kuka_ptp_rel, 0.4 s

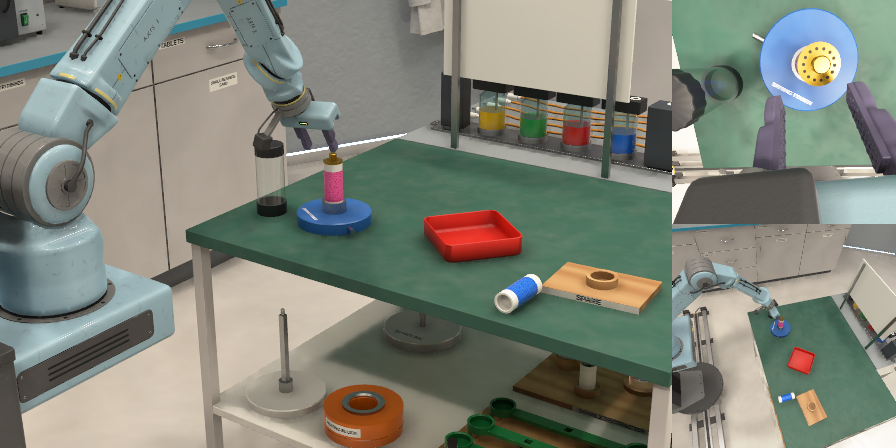R joints 1 44 10 96 -41 16 26, 695 58 159, 48 2 -88, 13 -99 5, 44. Torso joints 556. Base. Camera -799 -1170 762, 73 57 -37, 61 -79 -2

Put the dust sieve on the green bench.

PTP_REL {A1 -1.12, A2 -0.25, A3 -3.47, A4 1.69, A5 2.01, A6 -5.61, A7 5.34}
